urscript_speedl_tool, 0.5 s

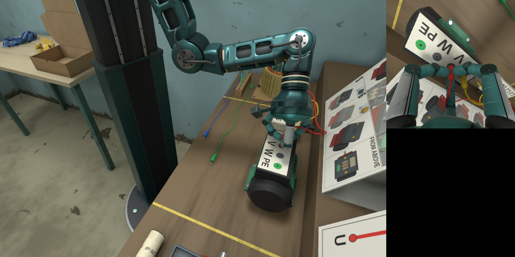R 225 424 426, 5 100 -4, 27 3 96, 7, tips 0 -11 135, 12 7 136, -10 6 136. Base. Camera 1355, -3 65 76, 100 5 0

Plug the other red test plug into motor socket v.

speedl(in_tool([0.002, -0.001, 0.013, 0.00, 0.00, 0.00]), a=5)
rq_move(255)
set_thumb([0.000, 0.002, -0.004])
set_index([-0.004, -0.002, -0.005])
set_middle([0.002, -0.002, -0.004])
set_base([0.000, 0.000, 0.000])
